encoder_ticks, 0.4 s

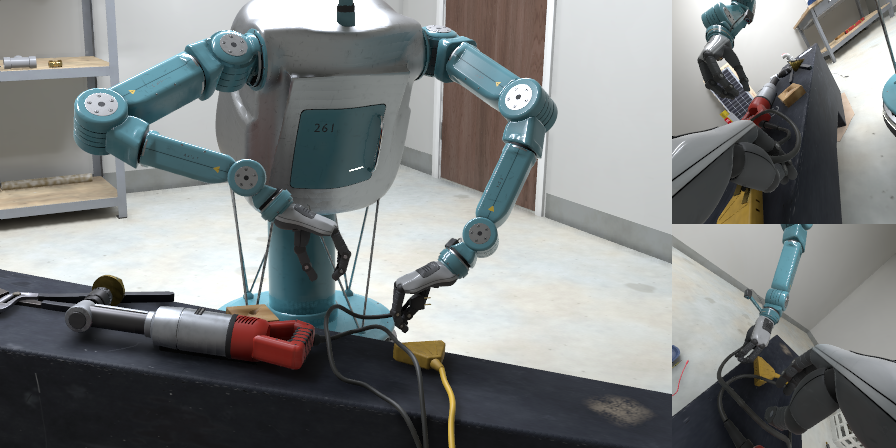R joints 72 71 -81 129 43 -27 18, 487 -178 551, 10 14 -99, 59 79 17, 29, tips 15 25 124, 21 69 125, 4 69 125. L joints 105 10 -142 78 26 21 51, 492 -12 423, -14 -19 -97, 5 98 -20, 0, tips 14 -57 117, 20 -42 120, 4 -48 124. Torso joints 13. Camera 1961 -900 1101, -86 43 -27, 45 89 0
2863,2859,1131,3518,2541,1736,2248,29,15,25,124,21,69,125,4,69,125,3241,2160,436,2931,2349,2291,2625,0,14,-57,117,20,-42,120,4,-48,124,13

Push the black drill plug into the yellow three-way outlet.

2821,2810,1103,3442,2448,1790,2290,30,15,24,125,21,69,125,4,69,125,3244,2158,434,2932,2349,2291,2627,0,23,-89,90,19,-20,104,5,-32,113,13
